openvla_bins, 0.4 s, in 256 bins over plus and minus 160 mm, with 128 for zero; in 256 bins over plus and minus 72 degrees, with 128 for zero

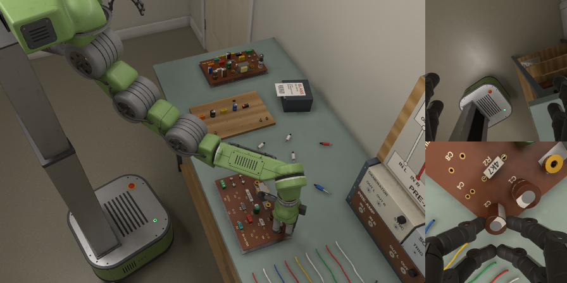R 227 262 1153, 11 67 73, 42 -70 58, 19, tips 18 -18 146, 18 18 146, -18 7 143, -18 -7 143. L -393 -596 1697, 0 63 78, 100 1 -1, 126, tips 18 74 147, 18 -74 147, -18 -74 147, -18 74 147. Base. Camera 1124, -1 -63 -77

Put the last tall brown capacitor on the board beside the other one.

128 128 128 128 128 128 63 128 115 131 128 144 132 128 138 130 128 117 131 128 128 128 128 128 128 255 128 128 128 128 128 128 128 128 128 128 128 128 128 128 128
